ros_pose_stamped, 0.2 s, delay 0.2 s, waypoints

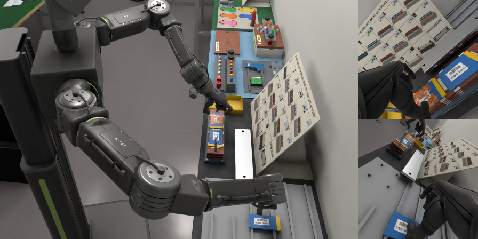R 544 -358 73, 0 0 -100, 47 88 0, 36, tips 12 6 94, 13 73 95, 5 36 62, -8 34 56, -18 33 50. L 526 46 90, 0 0 -100, -96 29 0, 35, tips 13 -7 93, 13 -72 94, 5 -36 62, -8 -34 56, -18 -33 50. Base. Camera 205 -932 899, 14 76 -63, 98 -18 -1
right_pose: {position: {x: 0.5436, y: -0.3575, z: 0.0731}, orientation: {x: -0.240, y: -0.971, z: -0.001, w: 0.001}}
right_gripper: {position: 0.0360}
right_thumb: {thumb_x: 0.0125, thumb_y: 0.0060, thumb_z: 0.0938}
right_index: {index_x: 0.0125, index_y: 0.0727, index_z: 0.0947}
right_middle: {middle_x: 0.0051, middle_y: 0.0365, middle_z: 0.0623}
right_ring: {ring_x: -0.0083, ring_y: 0.0339, ring_z: 0.0555}
right_little: {little_x: -0.0182, little_y: 0.0330, little_z: 0.0500}
left_pose: {position: {x: 0.5259, y: 0.0460, z: 0.0897}, orientation: {x: 0.594, y: -0.804, z: -0.002, w: 0.001}}
left_gripper: {position: 0.0345}
left_thumb: {thumb_x: 0.0128, thumb_y: -0.0070, thumb_z: 0.0933}
left_index: {index_x: 0.0127, index_y: -0.0719, index_z: 0.0939}
left_middle: {middle_x: 0.0051, middle_y: -0.0364, middle_z: 0.0620}
left_ring: {ring_x: -0.0084, ring_y: -0.0339, ring_z: 0.0555}
left_little: {little_x: -0.0178, little_y: -0.0326, little_z: 0.0500}
base: {forward: 0.0000, left: 0.0000, turn_left: 0.000}

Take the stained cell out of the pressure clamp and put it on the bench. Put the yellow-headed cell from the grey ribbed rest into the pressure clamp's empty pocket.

right_pose: {position: {x: 0.5424, y: -0.3828, z: 0.0445}, orientation: {x: -0.150, y: -0.989, z: -0.002, w: 0.002}}
right_gripper: {position: 0.0362}
right_thumb: {thumb_x: 0.0126, thumb_y: 0.0058, thumb_z: 0.0942}
right_index: {index_x: 0.0129, index_y: 0.0731, index_z: 0.0950}
right_middle: {middle_x: 0.0050, middle_y: 0.0364, middle_z: 0.0607}
right_ring: {ring_x: -0.0084, ring_y: 0.0346, ring_z: 0.0552}
right_little: {little_x: -0.0181, little_y: 0.0330, little_z: 0.0501}
left_pose: {position: {x: 0.5253, y: 0.0459, z: 0.0901}, orientation: {x: 0.594, y: -0.804, z: -0.004, w: 0.003}}
left_gripper: {position: 0.0352}
left_thumb: {thumb_x: 0.0127, thumb_y: -0.0070, thumb_z: 0.0933}
left_index: {index_x: 0.0128, index_y: -0.0719, index_z: 0.0935}
left_middle: {middle_x: 0.0051, middle_y: -0.0366, middle_z: 0.0613}
left_ring: {ring_x: -0.0084, ring_y: -0.0339, ring_z: 0.0557}
left_little: {little_x: -0.0172, little_y: -0.0326, little_z: 0.0495}
base: {forward: 0.0002, left: -0.0002, turn_left: 0.000}
